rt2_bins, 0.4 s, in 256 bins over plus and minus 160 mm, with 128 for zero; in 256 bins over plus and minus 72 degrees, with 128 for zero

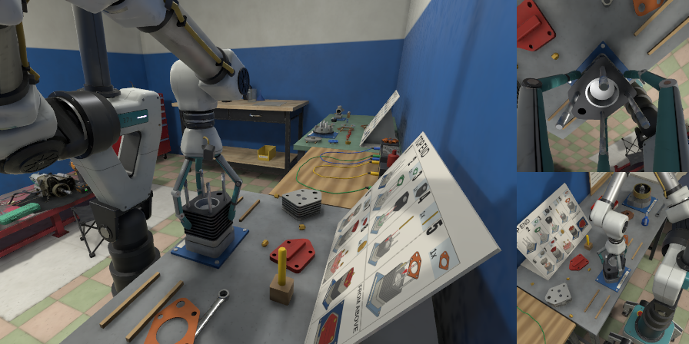R 292 -13 86, -1 -1 -100, -97 -25 2, 97, tips 0 -55 199, 47 26 199, -47 31 199. Camera 611 -451 392, -37 86 -36, 92 39 -2

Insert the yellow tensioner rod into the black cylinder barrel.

0 128 128 141 128 128 128 117 128 128 128 128 129 128 128 127 128
